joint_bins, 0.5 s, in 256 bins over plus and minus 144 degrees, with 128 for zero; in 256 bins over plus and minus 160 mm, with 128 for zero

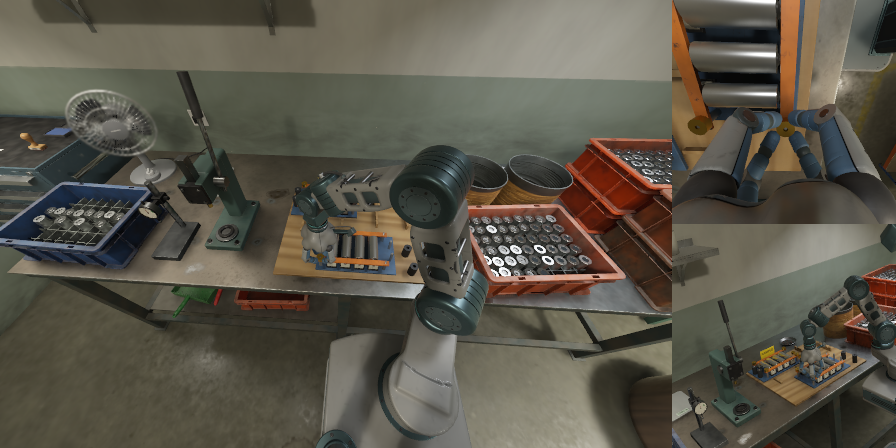R joints 20 -78 20 111 0 49 -78, 409 251 900, 0 0 -100, -72 69 0, 21, tips 0 -17 159, 21 0 158, 0 23 159, -21 0 157. Torso joints 577. Base. Head 4 50. Camera 17 169 1544, 63 5 -77, 8 -100 0

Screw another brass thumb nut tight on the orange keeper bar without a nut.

127 129 127 129 128 128 184 0 128 137 121 111 128 118 128 111 119 144 128 119 128 128 128 128 128 128
